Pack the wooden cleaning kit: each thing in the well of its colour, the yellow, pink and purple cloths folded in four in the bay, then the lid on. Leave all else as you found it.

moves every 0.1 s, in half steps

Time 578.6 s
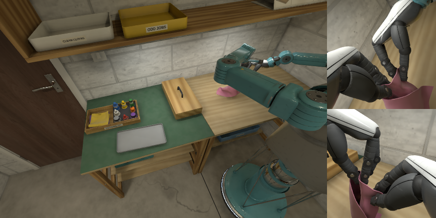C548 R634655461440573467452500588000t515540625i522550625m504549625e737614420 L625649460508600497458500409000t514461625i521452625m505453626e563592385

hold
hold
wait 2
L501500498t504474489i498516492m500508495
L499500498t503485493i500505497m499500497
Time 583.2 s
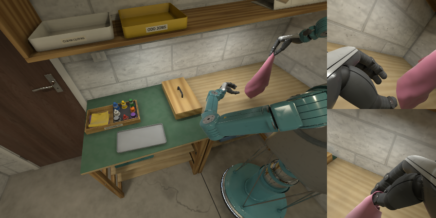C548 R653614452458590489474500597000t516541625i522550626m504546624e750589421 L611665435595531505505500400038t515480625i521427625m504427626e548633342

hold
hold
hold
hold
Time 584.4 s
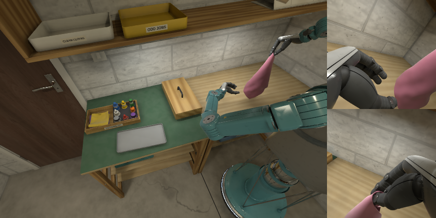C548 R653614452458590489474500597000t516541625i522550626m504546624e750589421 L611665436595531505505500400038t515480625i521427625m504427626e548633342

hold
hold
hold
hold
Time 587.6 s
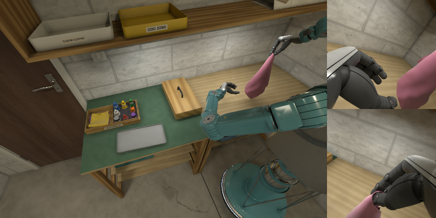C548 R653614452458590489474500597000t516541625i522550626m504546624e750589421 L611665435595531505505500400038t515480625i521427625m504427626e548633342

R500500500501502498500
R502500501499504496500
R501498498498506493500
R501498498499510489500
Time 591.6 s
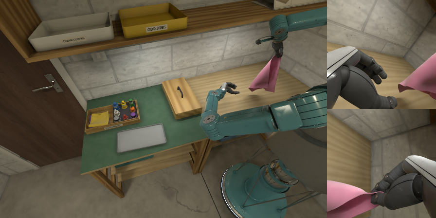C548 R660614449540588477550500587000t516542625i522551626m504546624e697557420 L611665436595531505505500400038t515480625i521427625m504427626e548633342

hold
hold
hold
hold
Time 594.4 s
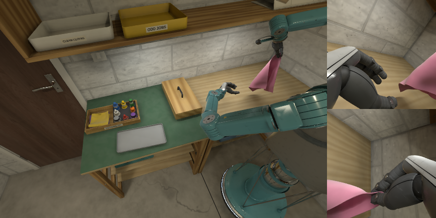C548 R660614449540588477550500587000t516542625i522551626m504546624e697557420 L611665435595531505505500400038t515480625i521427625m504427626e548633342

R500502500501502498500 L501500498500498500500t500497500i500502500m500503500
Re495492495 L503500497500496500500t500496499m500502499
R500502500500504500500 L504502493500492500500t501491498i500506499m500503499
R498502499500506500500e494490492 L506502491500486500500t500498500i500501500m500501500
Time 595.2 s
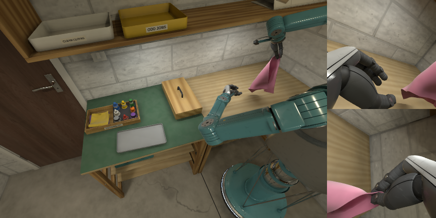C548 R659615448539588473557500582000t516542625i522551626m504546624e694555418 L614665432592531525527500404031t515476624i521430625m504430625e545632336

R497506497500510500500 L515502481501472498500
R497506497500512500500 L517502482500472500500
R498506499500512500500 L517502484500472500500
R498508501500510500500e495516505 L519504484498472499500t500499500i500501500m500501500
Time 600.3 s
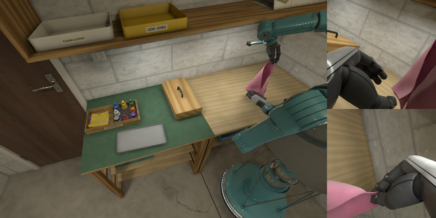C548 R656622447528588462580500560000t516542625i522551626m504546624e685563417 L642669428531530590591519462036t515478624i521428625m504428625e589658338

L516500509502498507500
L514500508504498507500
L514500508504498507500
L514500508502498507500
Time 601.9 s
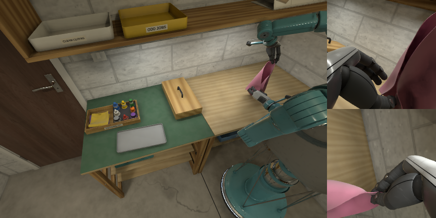C548 R656622447528588462580500560000t516542625i522551626m504546624e685563417 L646669438527529592590527465034t515478624i521429625m504429625e597657345

L498500508
L499500504
L499500502
hold
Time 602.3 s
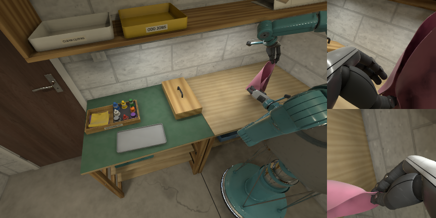C548 R656622447528588462580500560000t516542625i522551626m504546624e685563417 L646669439527529592590527465035t515478624i521428625m504428625e597656345

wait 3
L499500498t500496500i500503500m500504500
L499500496m500505500
L498500493t500496500i500504500
L498500493t500494500i500506500m500505500
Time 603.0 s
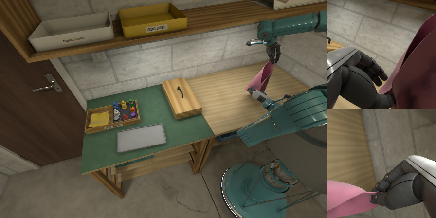C548 R656622447528588462580500560000t516542625i522551626m504546624e685563417 L645669438527529592590527465027t515474624i521431625m504433625e597657345

L498502493499500502500t500491500i500509500m500505500
L498502493t500497500i500504500m500505500
L500500494t500497500i500504500m500505500
L503500495t500497500i500504500m500505500
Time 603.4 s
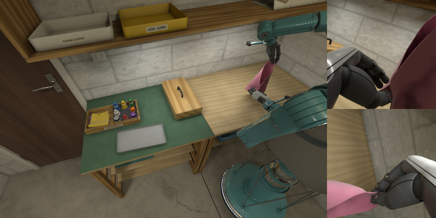C548 R656622447528588462580500560000t516542625i522551626m504546624e685563417 L645669437526530592590528465015t515469624i521438625m504438625e596657344

L505502495m500505500
L505502497t500496500i500504500m500505500
L505502497t500496500i500504500m500505500
Lt500496500i500504500m500505500e501496504
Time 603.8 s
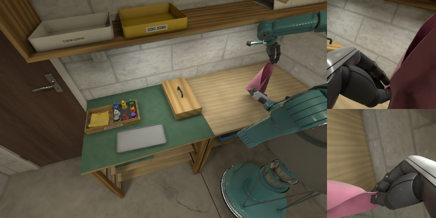C548 R656622447528588462580500560000t516542625i522551626m504546624e685563417 L646669436526530592590528465006t515464624i521443625m504444625e597657343

L502500499t500496500i500505500m500505500
L502500499t500496500i500505500m500505500
Lt500496500i500505500m500506500
Lt500494500i500506499
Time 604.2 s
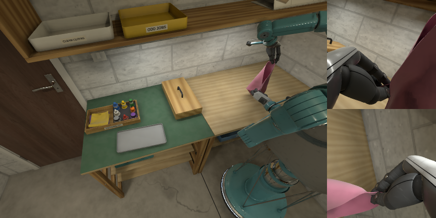C548 R656622447528588462580500560000t516542625i522551626m504546624e685563417 L647669435526530592590528465000t515463625i521447626m504449626e597657344

Lm500502499
Lt501486496i499509497m500505497
Lt502477491i498515494m501509495
Lt503471487i498519491m501511494
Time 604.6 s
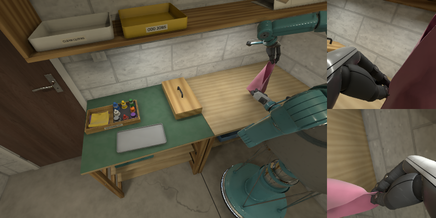C548 R656622447528588462580500560000t516542625i522551626m504546624e685563417 L647669435526530592590528465000t514462626i520449626m504451626e597657344

hold
Lt504472488i500518492
hold
hold
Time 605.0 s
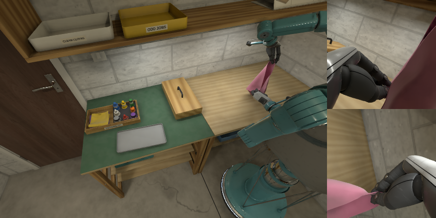C548 R656622447528588462580500560000t516542625i522551626m504546624e685563417 L647669435526530592590528465000t514462625i521450626m505451626e597657344

hold
hold
hold
hold
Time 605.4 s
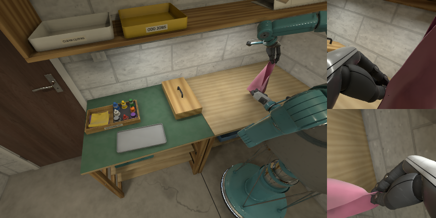C548 R656622447528588462580500560000t516542625i522551626m504546624e685563417 L647669435526530592590528465000t514462625i521450625m505451626e597657344

hold
hold
hold
hold
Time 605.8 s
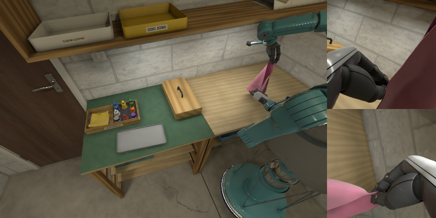C548 R656622447528588462580500560000t516542625i522551626m504546624e685563417 L647669435526530592590528465000t514462625i521450625m505451626e597657344

hold
hold
hold
hold
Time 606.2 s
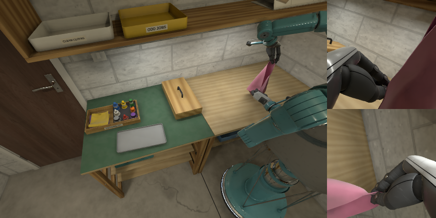C548 R656622447528588462580500560000t516542625i522551626m504546624e685563417 L647669435526530592590528465000t514462625i521450625m505451626e597657344

hold
hold
hold
Le490494520
Le481486539
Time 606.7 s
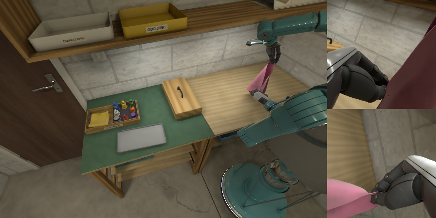C548 R656622447528588462580500560000t516542625i522551626m504546624e685563417 L647669435526530592590528465000t514462625i521450625m505451626e596656345

Le480480544
Le483480541
L498500501500502500500
R502500501502498501500 L496500501498504499500
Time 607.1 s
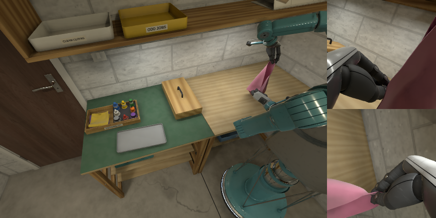C548 R656622447528588462580500560000t516542625i522551626m504546624e685563417 L646669435527530592589528465000t514462625i521450625m505451626e592653353

R501500502502496501500 L493498502499508498500
R499502502501494502500 L489498503497512495500e464492505
R499502502503492503500e512502507 L484498504495518495500
R499502502503490503500 L480496507495522495500
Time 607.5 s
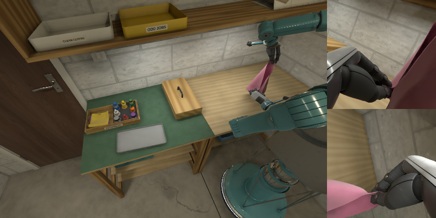C548 R656623448529589465577500564000t516542625i522551626m504546624e687563418 L645669436536531588587524456000t514461625i521450625m505451626e585651354

R501502502503486505500 L478496506495526495500
R501502504505486505500 L475496508494530492500
R501502504505486505500 L475496508494530492500
R501502504505486505500 L475496508494530492500
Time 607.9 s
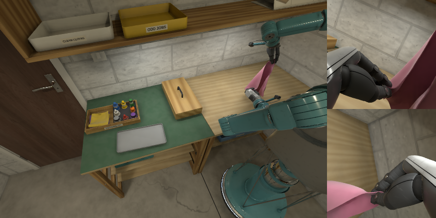C548 R657623449529591471570501571000t516542625i522551626m504546624e691561419 L640668437555532577577518438000t513461625i521450625m505451626e571646353

R501502504505486505500 L477496508494530492500
R501502504505486503500 L477496508494530492500
R501504504505484505500 L477494510494530492500
R502504507505484505500 L476494512493530494500
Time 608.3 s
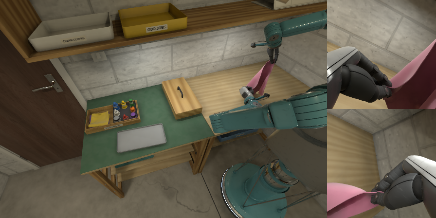C548 R657624450528593478562500579000t516542625i522551626m504546624e695559420 L636667438572531562562511422000t513461625i521450625m505451626e559638353

R502502507506484508500 L478494513495530497500
R502502507506484510500 L478496511495530497500
R505502505505484512500 L480494511494530498500
R504504507505484512500e535498507 L482492514496530501500
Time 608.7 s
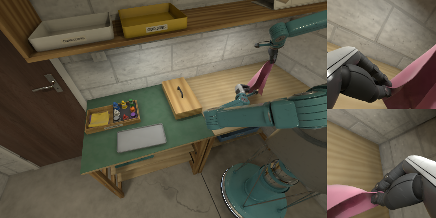C548 R657625452524596485552501586000t516542625i522551626m504546624e701557421 L632666440585532543543506410000t513460625i521451625m505451626e551631353

R504504509507484512500 L481492516496530501500
R504504509507482512500 L483492516496532501500
R504502509505482512500 L485490517496532501500
R506502510505484512500 L486494515496530501500e524536486
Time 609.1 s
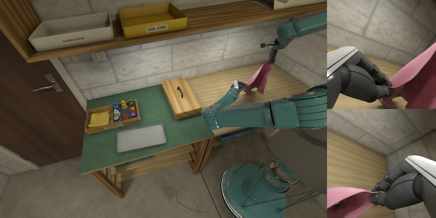C548 R658625454517598492540501592000t516542625i522551626m504546624e708556422 L629664443592533521521503402000t513460625i522451625m505450627e550631352

R509504513507484514500 L486490515495526505500e521522499
R510504515505482514500 L488486515495522509500e507494519
R512504518504482516500 L490480520498516514500
R515506523504482516500 L494476523497510518500
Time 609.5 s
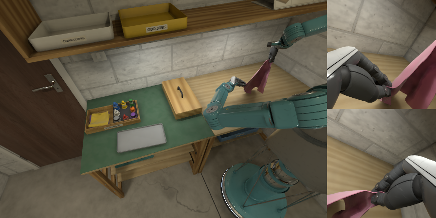C548 R659626457507600497528501596000t516542625i522551626m504546624e718556423 L626661446592539505505501400000t513460625i522451625m505450627e553631355

R518506526504482518500 L493472525498504524500
R519506528504482518500 L495466528498502531500
R521506528503482519500 L495464528500500531500
R523508531503482519500 L495466526500498531500
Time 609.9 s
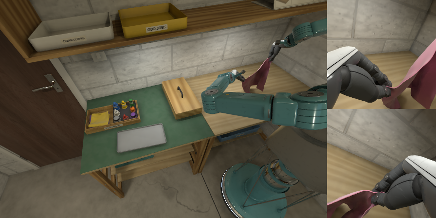C548 R663628463495600500514501599000t515542625i522550626m504546624e731560423 L624655451582557502503500400000t513459625i522451625m505450627e548614366

R521508530504482518500 L497466526498496531500
R521506530504482518500 L499466529498496531500
R519508530501484519500 L501468527498496531500
R519510530500484516500 L502470525498494531500e520456532
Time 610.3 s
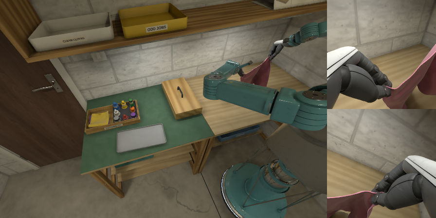C548 R667629470481598499501501600000t515542625i522550626m504546624e743565421 L623649457567574503505500400000t513460625i522451625m505450626e550601373

R518510527500484515500 L503470526498492531500
R518510527500486515500 L503470526496490530500
R516510527500486516500 L506472524496490530500
R514512526498486516500 L506474524496490530500
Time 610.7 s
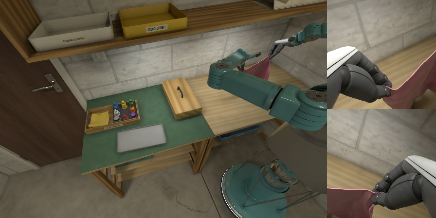C548 R670631476471596496490501599000t515542625i522550626m504546624e750570419 L623643463549587505512499401000t513460625i522451625m505451626e556593380

R514512526498488514500t503525489 L505474526497488528500
R514514524499488512500 L508474525497488528500
R513512522499488512500 L506476522497490526500
R513510522499490512500 L505478520496492524500
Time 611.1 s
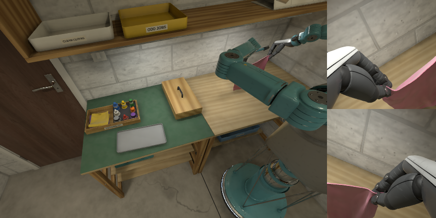C548 R672634481463592492480501598000t515542625i522550626m504546624e753574419 L624638468529595506520500402000t513460625i522451625m505451626e565586387

R509508519499492510500 L504484516497492520500
R507506514500494506500 L505488512498494516500
R504504507501496504500 L502492509499496510500
R503502503
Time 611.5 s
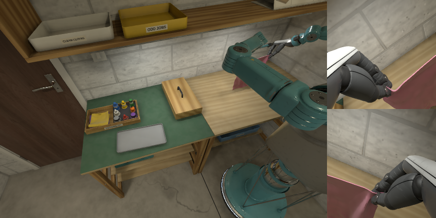C548 R674635484458590489475500597000t515542625i522550625m504546624e754577419 L624635471518598505525500403000t513460625i521451625m505451626e572582390

R501500502
L500500500
hold
hold
